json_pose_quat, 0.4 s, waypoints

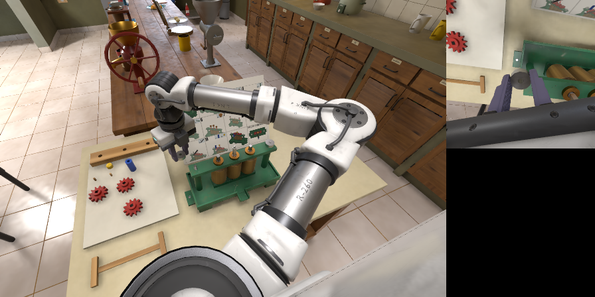R 647 -49 218, 1 0 -100, 36 -93 0, 29. Base. Head -22 49. Camera 243 -29 678, 61 -25 -75, -37 -93 0
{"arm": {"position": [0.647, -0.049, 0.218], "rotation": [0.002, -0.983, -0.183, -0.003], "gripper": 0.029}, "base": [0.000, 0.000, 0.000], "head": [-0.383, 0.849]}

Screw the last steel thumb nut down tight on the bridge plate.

{"arm": {"position": [0.604, -0.084, 0.211], "rotation": [0.003, -0.974, -0.226, -0.002], "gripper": 0.000}}
